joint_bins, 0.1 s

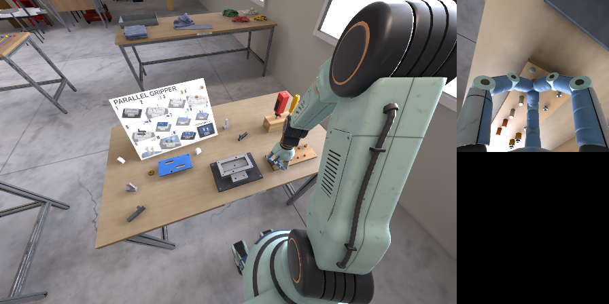R joints 25 22 127 8 24 -31, 329 -162 23, 0 0 -100, 100 0 0, 3, tips 0 -10 132, 8 5 132, -8 5 132. Torso joints 278. Base. Camera 41 186 658, 55 -19 -81, -32 -95 0

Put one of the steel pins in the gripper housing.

128 125 128 127 131 129 0 128 128 128 128 128 128 128 128 128 128 128 128 128
